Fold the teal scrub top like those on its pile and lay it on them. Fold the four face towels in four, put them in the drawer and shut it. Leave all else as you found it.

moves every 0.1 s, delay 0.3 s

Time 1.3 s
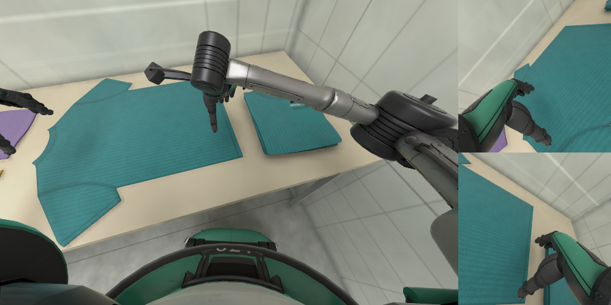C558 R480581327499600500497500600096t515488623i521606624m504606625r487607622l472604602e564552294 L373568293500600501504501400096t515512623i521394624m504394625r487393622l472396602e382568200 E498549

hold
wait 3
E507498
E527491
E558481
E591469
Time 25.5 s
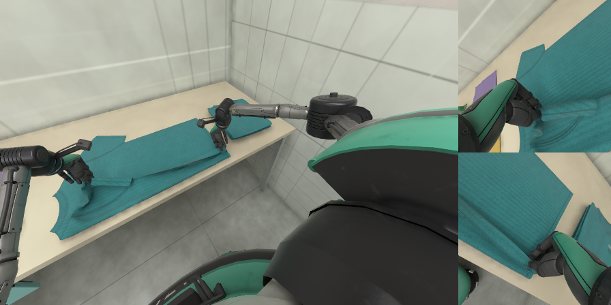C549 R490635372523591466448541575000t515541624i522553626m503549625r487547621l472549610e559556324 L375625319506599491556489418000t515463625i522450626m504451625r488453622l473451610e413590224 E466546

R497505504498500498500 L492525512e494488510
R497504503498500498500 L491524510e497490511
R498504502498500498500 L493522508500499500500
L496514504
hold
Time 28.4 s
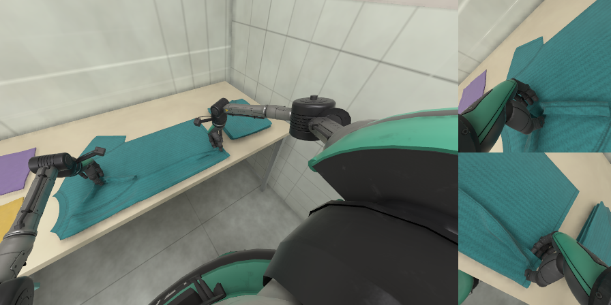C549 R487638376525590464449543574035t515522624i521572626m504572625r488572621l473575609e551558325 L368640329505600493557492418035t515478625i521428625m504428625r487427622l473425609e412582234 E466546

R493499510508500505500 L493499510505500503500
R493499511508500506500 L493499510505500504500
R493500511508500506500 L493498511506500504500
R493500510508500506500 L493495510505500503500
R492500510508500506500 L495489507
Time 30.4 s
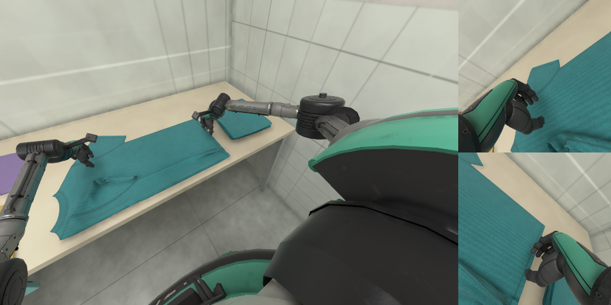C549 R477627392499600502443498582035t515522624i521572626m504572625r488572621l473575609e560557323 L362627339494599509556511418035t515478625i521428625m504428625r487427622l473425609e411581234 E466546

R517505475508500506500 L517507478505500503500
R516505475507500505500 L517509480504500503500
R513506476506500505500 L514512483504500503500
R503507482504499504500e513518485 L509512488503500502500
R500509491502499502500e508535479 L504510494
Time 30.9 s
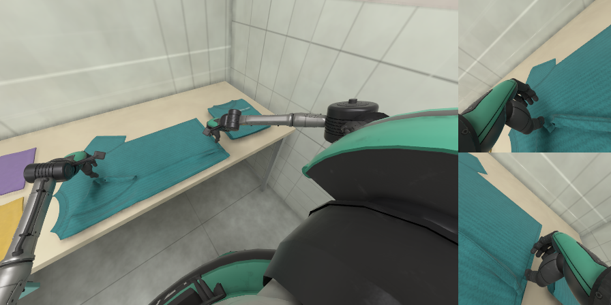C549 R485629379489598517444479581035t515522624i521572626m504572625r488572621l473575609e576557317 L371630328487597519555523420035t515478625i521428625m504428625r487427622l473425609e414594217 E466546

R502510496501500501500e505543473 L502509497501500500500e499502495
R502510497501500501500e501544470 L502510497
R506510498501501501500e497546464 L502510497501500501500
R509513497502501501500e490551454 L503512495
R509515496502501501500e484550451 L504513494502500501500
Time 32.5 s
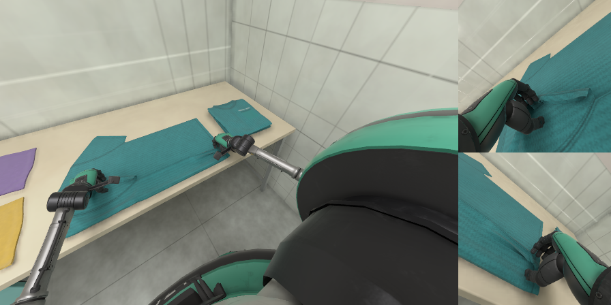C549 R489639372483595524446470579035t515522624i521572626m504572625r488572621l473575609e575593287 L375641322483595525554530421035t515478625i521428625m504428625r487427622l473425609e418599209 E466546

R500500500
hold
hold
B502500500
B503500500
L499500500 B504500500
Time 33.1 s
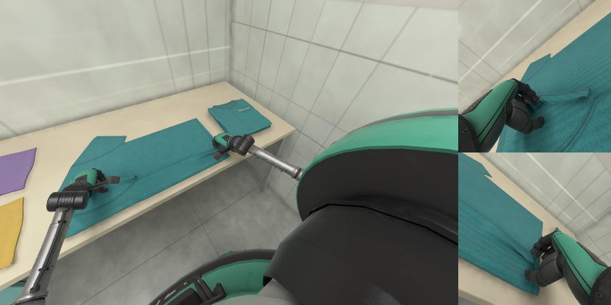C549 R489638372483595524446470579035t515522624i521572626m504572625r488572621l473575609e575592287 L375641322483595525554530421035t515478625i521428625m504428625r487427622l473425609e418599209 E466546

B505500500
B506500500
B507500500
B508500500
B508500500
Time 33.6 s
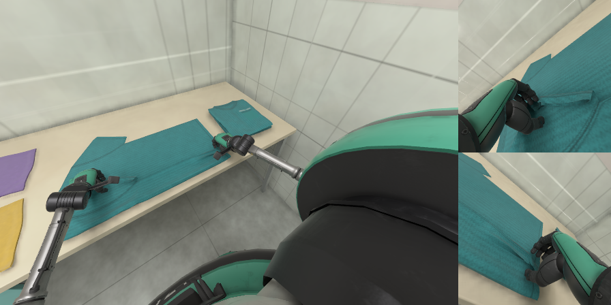C549 R489638372483595524446470579035t515522624i521572626m504572625r488572621l473575609e575592287 L374641322483595525554530421035t515478625i521428625m504428625r487427622l473425609e418599209 E466546

B508500500
B509500500
B510500500
B511500500
B511500500
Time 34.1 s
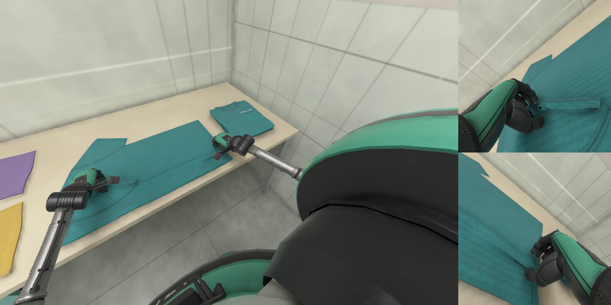C549 R489638372483595524446470579035t515522624i521572626m504572625r488572621l473575609e575593287 L374641322483595525554530421035t515478625i521428625m504428625r487427622l473425609e418599209 E466546

B510500500
B510500500
B511500500
B511500500
B510500500
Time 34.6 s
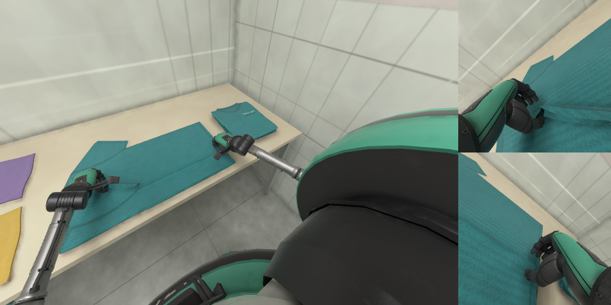C549 R489638372483595524446470579035t515522624i521572626m504572625r488572621l473575609e576593287 L374641322483595525554530421035t515478625i521428625m504428625r487427622l473425609e418599208 E466546

B510500500
B510500500
B509500500
B508500500
B508500500
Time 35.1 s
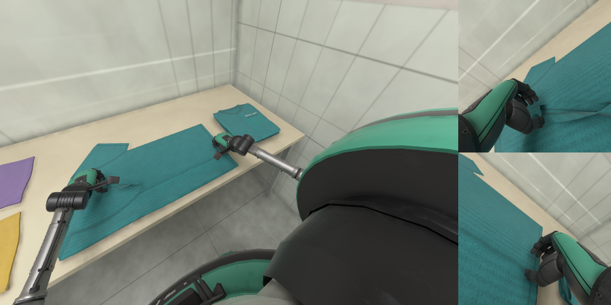C549 R489638372483595524446470579035t515522624i521572626m504572625r488572621l473575609e575592287 L374641322483595525554530421035t515478625i521428625m504428625r487427622l473425609e418599209 E466546

B507500500
B506500500
B505500500
B505500500
B504500500
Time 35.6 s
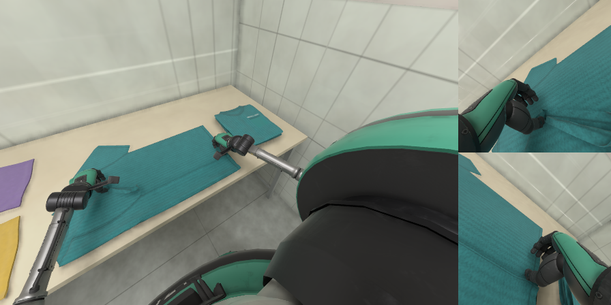C549 R489639372483596524446470579035t515522624i521572626m504572625r488572621l473575609e575592287 L374641322483596525554530421035t515478625i521428625m504428625r487427622l473425609e418599209 E466546

hold
B501500500
B502500500
B508500500
B514500500
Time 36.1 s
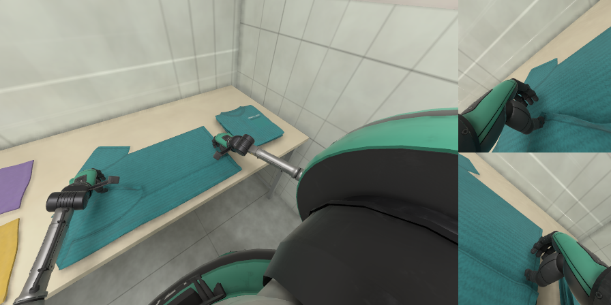C549 R489638372483595524446470579035t515522624i521572626m504572625r488572621l473575609e575592287 L374641322483595525554530421035t515478625i521428625m504428625r487427622l473425609e418599209 E466546

B516500500
B511500500
hold
hold
hold
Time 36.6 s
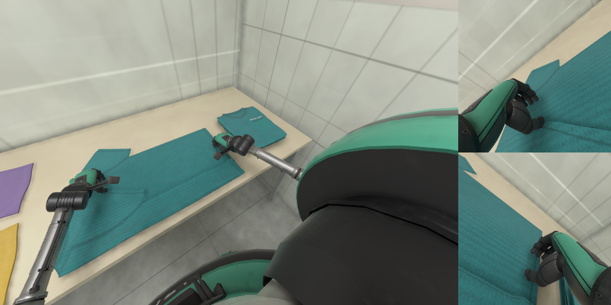C549 R490639372483596524446471579035t515522624i521572626m504572625r488572621l473575609e576592286 L375642321484596524554529421035t515478625i521428625m504428625r487427622l473425609e419599207 E466546

hold
hold
hold
hold
hold
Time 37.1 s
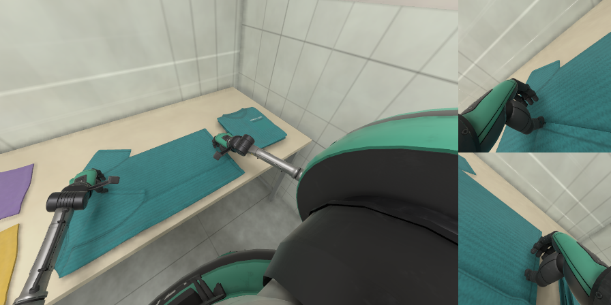C549 R489638372483595524446470579035t515522624i521572626m504572625r488572621l473575609e575593287 L374641322483595525554530421035t515478625i521428625m504428625r487427622l473425609e418599209 E466546

R499497502498500499500t500503500i500496500m500497500r500498500l500497500 L499492502498500499500t500496500i500503500m500503500r500503500l500503500
R496496505496500497500t500505499i500497499m500499499r500497500l500496500 L496487507495500497500t500495499i500502500m500501500r500506500l500506500
R495495508494500495500t501513497i500493498m500497499 L493484511494500496500t501487497i500506499m500503499r500506500l500506500
R495495508493500495500t500502500i500498500m500499500e494489522 L492484513493500495500t500498500i500501500m500501500r500502500l500503500
R495493508492500495500t500507499i500496500m500498500e494484526 L491489515492500495500t501493498i500504499m500503499r500503500l500503500
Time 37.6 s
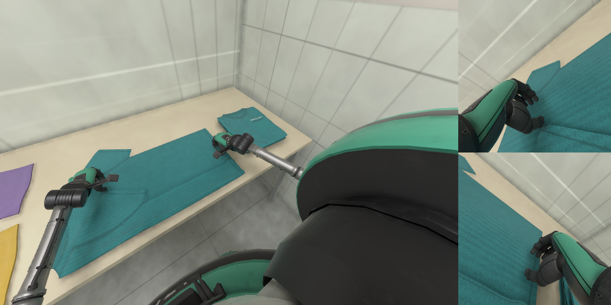C549 R488637374486597520445475580029t515526624i521568625m504570625r488570621l473571609e574592290 L373638324486597520555525420029t515474624i521430625m504430625r487432622l473430609e416597212 E466546

R495492509492500494500t499495502i500502501m500500501e492484526 L490495517492500495500t499506501i500499500m500501500r500498500l500498500
R495492509493500494500e489486523 L490498517493500495500
R495494508493500495500e488489518 L490500516493500495500i500498501
R495494507494499496500e488490515 L491499515494500496500t500502501
R496495506495499497500e490492513 L493499512495500497500
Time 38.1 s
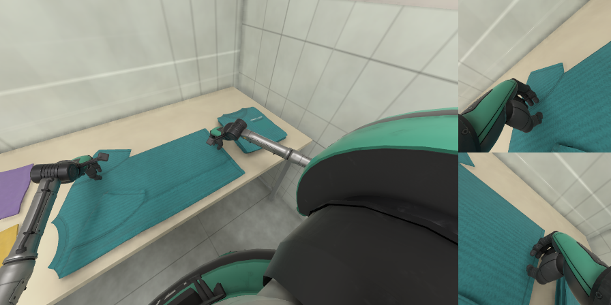C549 R486635377495600508444491582025t515528624i521567625m504569625r488569621l473571609e569585302 L369634331495600508557509418025t515473624i521432625m504432625r487432622l473430609e412588227 E466546

R498496503497500498500 L497498506497500498500
hold
hold
L499500499
hold
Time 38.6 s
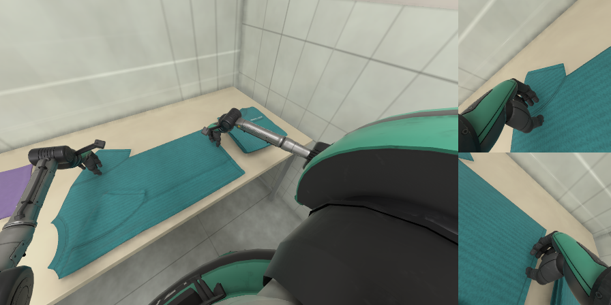C549 R485633379500600500443500582027t515526625i521568625m504569626r488569621l473571609e565581307 L367634336500600500557500418028t515475625i521431626m504432625r487431622l473429609e412579237 E466546

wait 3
R501500500
hold
R500500501
hold
R500500500
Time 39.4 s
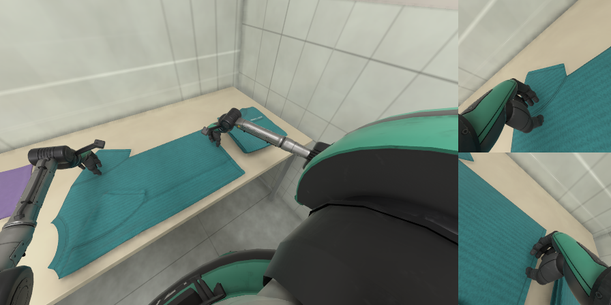C549 R485633380500600500443500582027t515526625i521568625m504569626r488569621l473571609e566581307 L366634336500600500557500418028t515475625i521431626m504432625r487431622l473429609e412579237 E466546

hold
B502500500
B507500500
B513500500
B519500500
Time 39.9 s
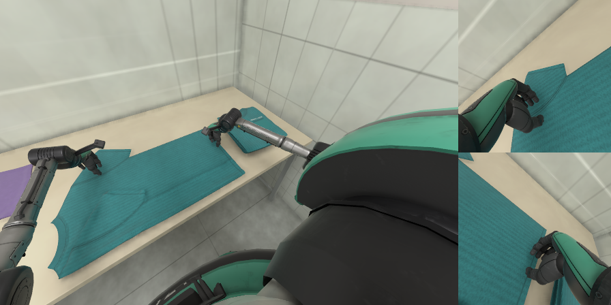C549 R485633380500600500443500582027t515526625i521568625m504569626r488569621l473571609e565582308 L366634336500600500557500418028t515475625i521431626m504432625r487431622l473429609e412579237 E466546

B525500500
B531500500
B534500500
B536500500
B536500500
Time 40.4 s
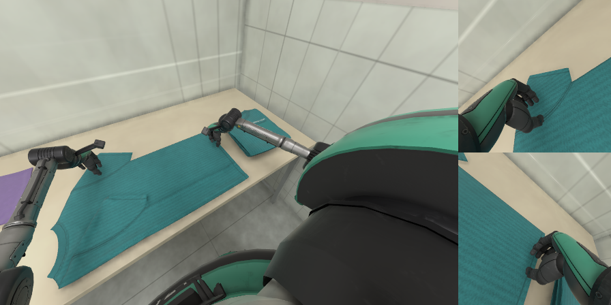C549 R485633380500600500443500582027t515526625i521568625m504569626r488569621l473571609e564582309 L366634336500600500557500418028t515475625i521431626m504432625r487431622l473429609e410579239 E466546

B536500500
B534500500
B531500500
B526500500
B520500500
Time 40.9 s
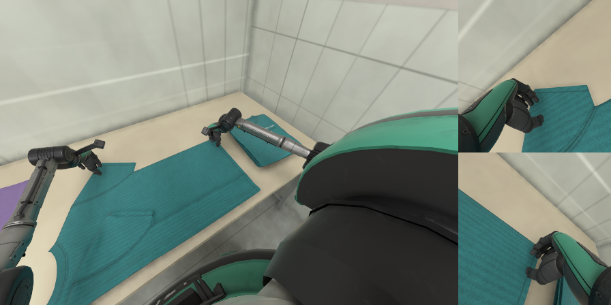C549 R485633380500600500443500582027t515526625i521568625m504569626r488569621l473571609e565581309 L366634335500600500557500418028t515475625i521431626m504432625r487431622l473429609e411579238 E466546

B514500500
B507500500
hold
hold
hold
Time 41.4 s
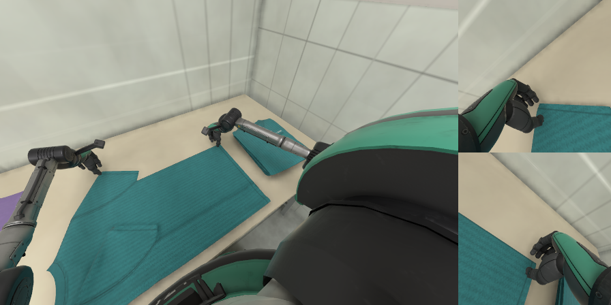C549 R485633380500600500443500582027t515526625i521568625m504569626r488569621l473571609e566581307 L367634335500600500557500418028t515475625i521431626m504432625r487431622l473429609e412579237 E466546

hold
hold
hold
hold
R501502499 L500503499
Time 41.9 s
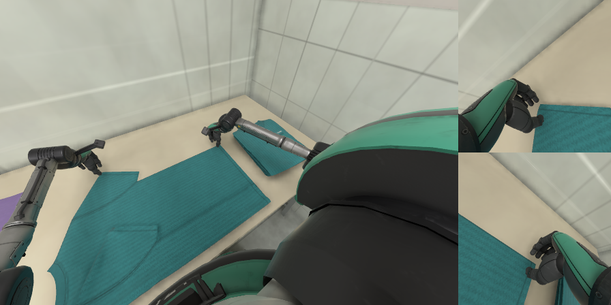C549 R485633380500600500443500582027t515526625i521568625m504569626r488569621l473571609e565582307 L366634336500600500557500418028t515475625i521431626m504432625r487431622l473429609e412579237 E466546

R501506499e502497502 L500507499
R501510499e503496503 L501510499
R502511500e502497502 L500511500
R502511500e501498501 L500512499
R503510500e501497501 L500511499
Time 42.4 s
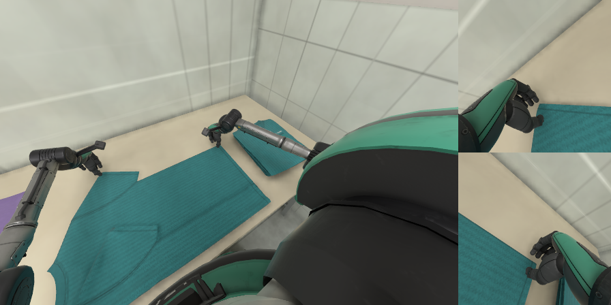C549 R485635380500600500443500582027t515526625i521568625m504569626r488569621l473571609e566581308 L366636335500600500557500418028t515475625i521431626m504432625r487431622l473429609e412580237 E466546

R503511499e501498501 L501512498
R502511499e501498501 L500510499
R501510499 L500510499
R501507499 L500508500
R501505499
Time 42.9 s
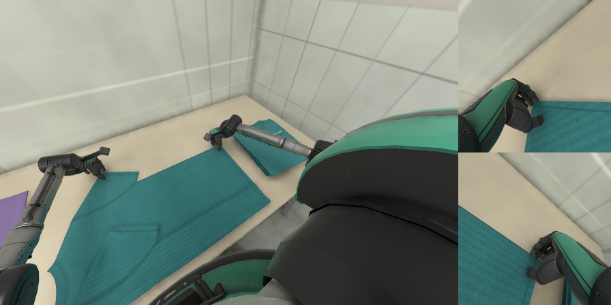C549 R486641379500600500443500582027t515526625i521568625m504569626r488569621l473571609e567580309 L367643335500600500557500418028t515475625i521431626m504432625r487431622l473429609e413579238 E466546

hold
Rt500498500 L500505500
hold
hold
Rt501498500 Li501499500
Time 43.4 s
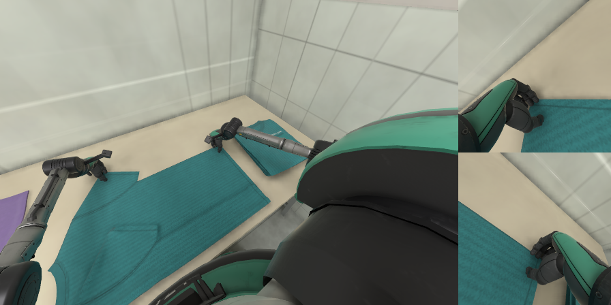C548 R486643380500600500443499582027t515526625i521568625m504569625r488569621l473571609e566580309 L366645335500600501557501418027t515474625i521432625m504432625r487431622l473429609e413579239 E466546

Rt500503500i500496500m500496500r500497500l500496500 Lt501495500i501504500m500503501r500504500l500504500
R501505499t500504500i500495500m500495500r500496500l500495500 L501505498t500494500m500504501r500505500l500505500
R502505498i500495500m500495500r500496500l500495500 Li500504500m500505500r500505500l500505500
R502505498t500505500i500495500m500495500r500496500l500495500 L501505497t500494500i499505500m500506500r500505500l500504500
Ri500495500m500495500r500496500l500495500 Lt501494500m500505500r500505500l500504500
R501505499t500504500i500495500m500495500r500496500l500495500 L501505498t501494500i500505500m500505500r500505500l500504500
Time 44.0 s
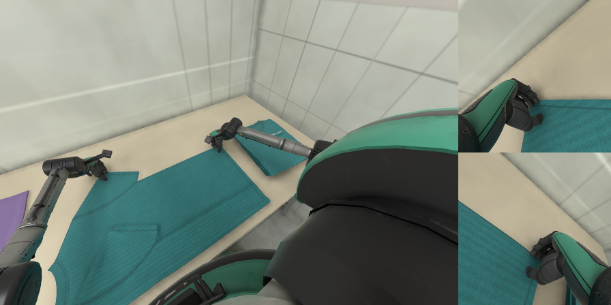C548 R487643380500600500443499582020t515528624i521563625m504564625r488565621l472566609e567580309 L367645335500600501557501418020t514471625i521436625m504436625r487436622l472434609e413579239 E466546

R502505498t500505500i500494500m500495500r500496500l500495500 L501505498t501494500i500505500m500505500r500506500l500504500
R502505498t500505500i500494500m500495500r500496500l500495500 L501505497t500493499i500505500m500505500r500506500l500504500
R502505499t500505500i500494500m500495500r500496500l500495500 L501505497t500493499i500505500m500505500r500506500l500504500
R502505499t500505500i500494499m500495500r500496500l500495500 L501505498t500493500i500505500m500505500r500506500l500504500
R502505498t500506500i500494499m500495500r500496500l500494500 L501505498i500505500m500505500r500506500l500504500
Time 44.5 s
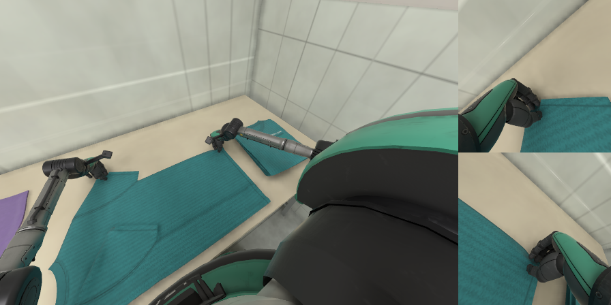C548 R487643379500600500443499582007t515533625i521555626m504556625r488559621l472558609e568579309 L367644334500600501557501418005t515464625i521443625m504444626r487445622l472441609e413581237 E466546

Rt500506500i500495499m500494500r500496500l501494500 L501505497t501493499i500506499m500506499l500504500
R501505499t500504499i500497499m500498499r500495500 Lt501493499i500507498m500505500l500505500
Rt502519493i499489496m500494497r500493500 Lt502487495i499508497m500502498l500505500
Rt503532486i498482492m501490495 Lt503474489i498515494m501505497
R501505499t505538481i497478490m501488494 Lt505462481i498522490m501508495
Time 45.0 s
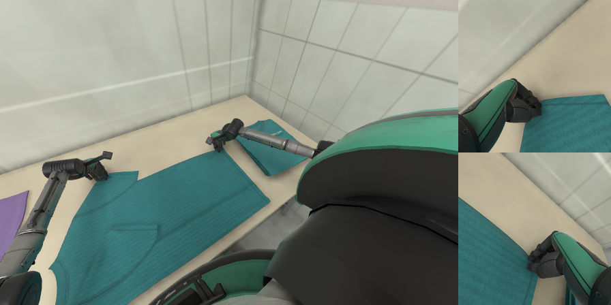C548 R488642378500600501443499582000t515536625i522551626m504551626r488551621l473549609e569579308 L368644333500600501557501418000t515459626i521447626m504452626r487452622l472448609e413582236 E466546

L500505498t506463481i498523490
hold
Rt505538480i498478489m502489494 Lm501509495
Rm503489494
hold
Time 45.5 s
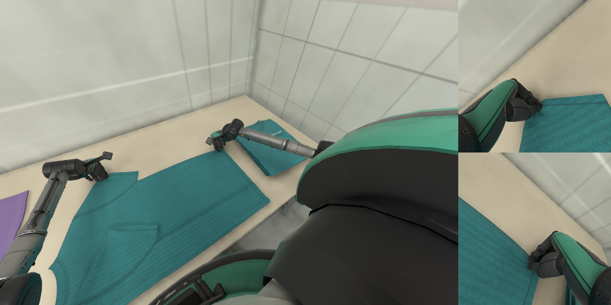C548 R488643378500600501443499582000t515538625i521550626m502549626r488547621l473549609e569579308 L368645333500600501557501418000t514450623i522451625m504452625r487453622l472451609e413582236 E466546

Lm501510495
hold
hold
hold
R501499498 L503491495
